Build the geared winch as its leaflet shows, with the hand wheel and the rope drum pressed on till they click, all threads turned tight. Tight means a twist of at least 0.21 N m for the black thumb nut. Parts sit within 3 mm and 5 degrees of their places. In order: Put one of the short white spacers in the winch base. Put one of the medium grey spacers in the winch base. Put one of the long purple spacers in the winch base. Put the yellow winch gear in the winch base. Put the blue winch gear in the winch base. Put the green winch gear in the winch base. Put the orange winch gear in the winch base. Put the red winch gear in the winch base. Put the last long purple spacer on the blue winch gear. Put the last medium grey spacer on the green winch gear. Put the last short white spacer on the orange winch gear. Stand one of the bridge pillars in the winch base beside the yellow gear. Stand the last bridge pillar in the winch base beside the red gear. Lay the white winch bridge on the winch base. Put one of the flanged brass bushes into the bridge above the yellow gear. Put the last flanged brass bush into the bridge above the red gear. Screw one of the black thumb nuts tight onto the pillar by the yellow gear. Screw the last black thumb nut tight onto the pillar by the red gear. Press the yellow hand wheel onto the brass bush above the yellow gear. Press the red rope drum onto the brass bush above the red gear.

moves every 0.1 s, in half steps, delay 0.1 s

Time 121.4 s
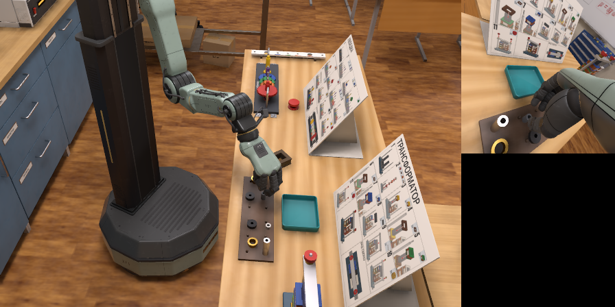C542 R528746492500600501560500420023t519535648i531577650m508578650r486549580e457714579

R500514502
R498526502
R498532500
R500530498t500501500i500498500m500499500
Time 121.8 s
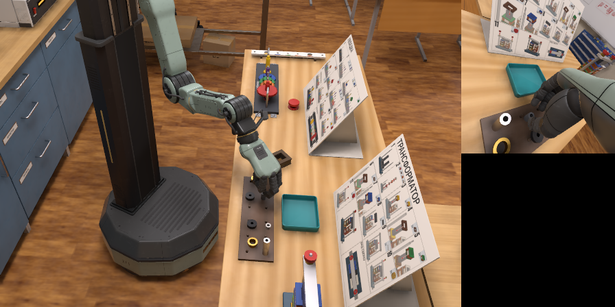C542 R528749492500600500560500420023t519535648i531577650m508578650r486549580e457715580

R500528500t500504500i500495500m500495500
R500520500i500495500
R500512502t500504500i500495500m500495500
Rt500504500i500495500m500495500
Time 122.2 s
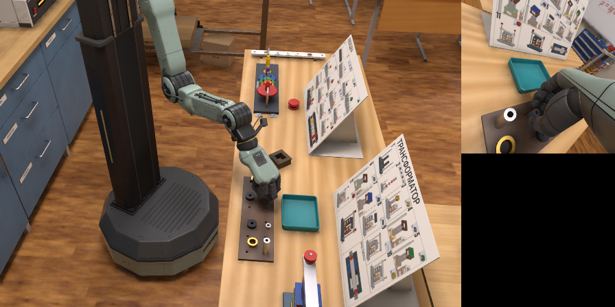C542 R528755492500600500560500420015t519538648i531572650m508573650r486549580e456715581

Rt500504500i500494500m500495500
Rt500504500i500494500m500495500
Rt500499500i499494500m500501500
Rt500503499i499498499m500498499
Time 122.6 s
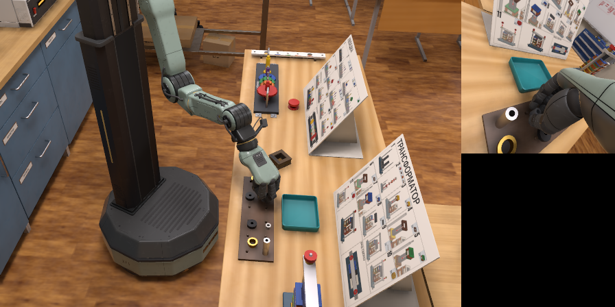C542 R528755492500600500560500420008t520541649i531566651m508569650r486549580e456715581

Rt501509497i499498498m500496498r500500498
Rt501510497i499497498r500500496
R500494500
R499464504500498500500i499495498m499495498r500500497
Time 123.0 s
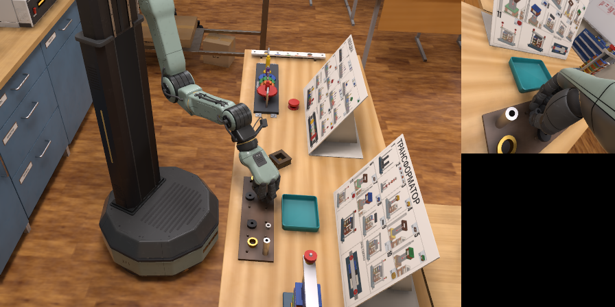C542 R528755492500600500560500420006t520542648i531566650m509569650r486549577e456715581

R500434512500494500500r500500497
R504422536500488500500t500508498r500500497
R506426560500484500500t500510498m500495498r500501497
R505440580500480502500t500511497m500494497r500501497
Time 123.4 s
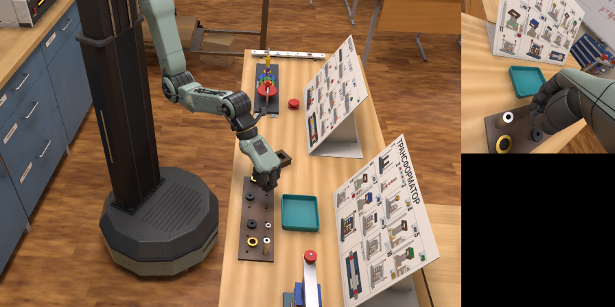C542 R528743496500600499563499423005t520542648i531565649m508568650r486549573e456715581

R507456594502478502500i499495498r500501497
R509470602502478500500r500501497
R509482604502478500500r500501497
R509488606502476502500r500501498
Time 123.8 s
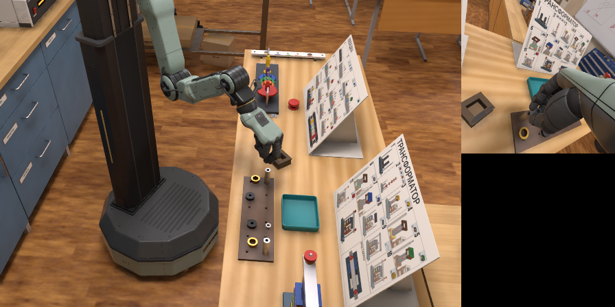C542 R530733515501600499574499433005t520543648i531565649m508568650r486550569e453718589

R510492608502476502500
R510494608502478502500
R509494606502478500500
R509494606502478500500
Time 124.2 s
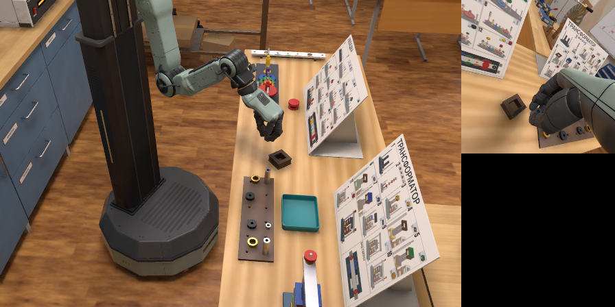C542 R532730542500600498586499449005t520543648i531565649m508568650r486551568e446720600

R507494606502478502500
R507494606504476501500
R509494606504476499500
R509494606502478500500
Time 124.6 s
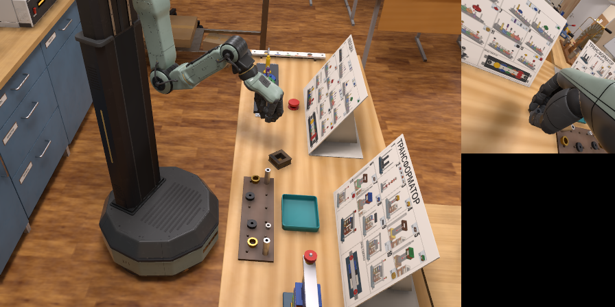C542 R533729562500600499592500462005t520543648i531565649m508568650r486551568e442721605

R509494606502478500500
R510494608502476500500
R510494608502476500500
R507494606504478499500
